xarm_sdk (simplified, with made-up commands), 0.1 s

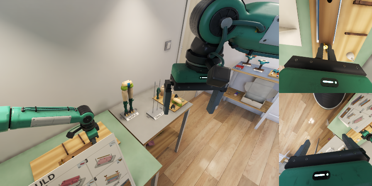R 401 -140 1247, 0 0 -100, 0 100 0, 110. L 596 247 837, 0 0 -100, 80 60 0, 14. Base. Camera 144 -2 1479, 82 -2 -57, -3 -100 0
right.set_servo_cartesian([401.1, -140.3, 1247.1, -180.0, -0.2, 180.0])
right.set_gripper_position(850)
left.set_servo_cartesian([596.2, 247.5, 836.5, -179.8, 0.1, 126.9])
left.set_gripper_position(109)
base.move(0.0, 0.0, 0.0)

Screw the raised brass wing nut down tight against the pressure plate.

right.set_servo_cartesian([400.3, -139.9, 1246.8, -180.0, -0.1, 180.0])
left.set_servo_cartesian([596.2, 247.7, 836.6, -180.2, 0.3, 95.4])
left.set_gripper_position(63)
